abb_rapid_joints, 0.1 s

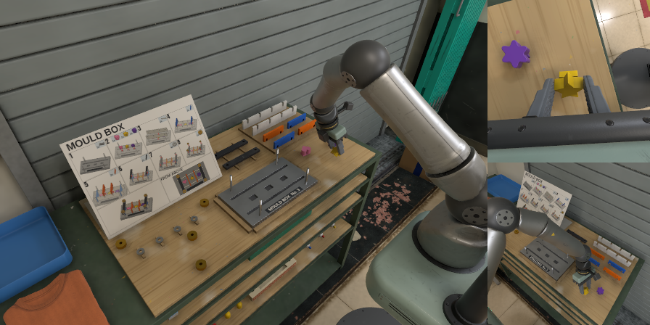R joints -21 48 -41 106 10 41 82, 499 -166 70, -17 -36 -92, -97 20 10, 38. Torso joints 531. Camera -15 710 807, 59 -49 -64, -65 -76 0
MoveAbsJ [-21.3,47.8,-41.3,106.2,9.6,41.1,82.1], vmax, fine, tool0;
g_MoveTo 38.4;
Set_torso [531.0];

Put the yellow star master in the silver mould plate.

MoveAbsJ [-20.9,45.6,-35.1,103.0,6.5,48.9,71.7], vmax, fine, tool0;
g_MoveTo 0.2;
